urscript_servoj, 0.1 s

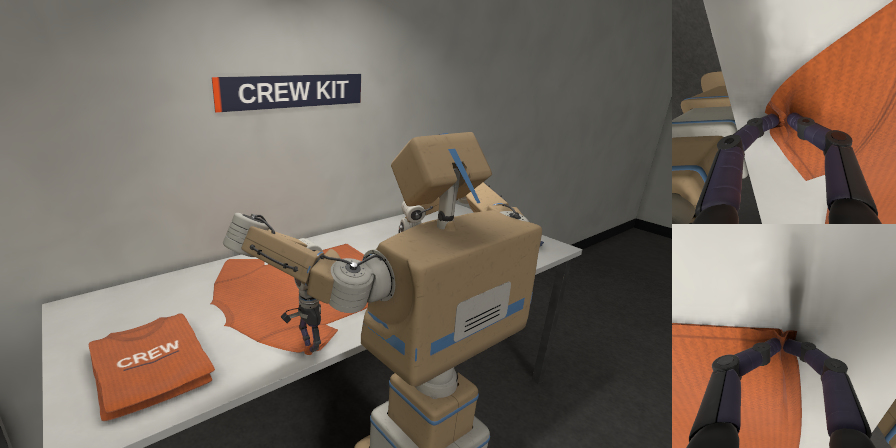R joints 105 30 -125 96 -61 9 -25, 413 -269 814, 0 0 -100, -100 1 0, 0, tips 0 -10 143, 0 6 142. L joints 108 30 -125 129 -61 -6 3, 290 234 817, 0 0 -100, 100 -1 0, 9, tips 0 12 146, 0 -14 147. Torso joints 454. Base. Camera -617 747 1633, 77 -51 -37, -55 -83 1
servoj([1.8358, 0.5156, -2.1822, 1.6725, -1.0561, 0.1506, -0.4291]) # right
rq_move(255) # right
set_thumb([0.000, -0.010, 0.143]) # right
set_index([0.000, 0.006, 0.142]) # right
servoj([1.8806, 0.5295, -2.1799, 2.2584, -1.0593, -0.1003, 0.0495]) # left
rq_move(237) # left
set_thumb([0.000, 0.012, 0.146]) # left
set_index([0.000, -0.014, 0.147]) # left
set_torso([0.454])
set_base([0.000, 0.000, 0.0000])

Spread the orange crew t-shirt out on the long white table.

servoj([1.8298, 0.5099, -2.1849, 1.6540, -1.0529, 0.1563, -0.4392]) # right
set_thumb([0.000, 0.010, 0.132]) # right
set_index([0.000, -0.021, 0.125]) # right
servoj([1.8748, 0.5290, -2.1818, 2.2433, -1.0573, -0.0981, 0.0365]) # left
rq_move(253) # left
set_thumb([0.000, 0.007, 0.146]) # left
set_index([0.000, -0.009, 0.146]) # left
set_base([0.000, 0.000, 0.0002])
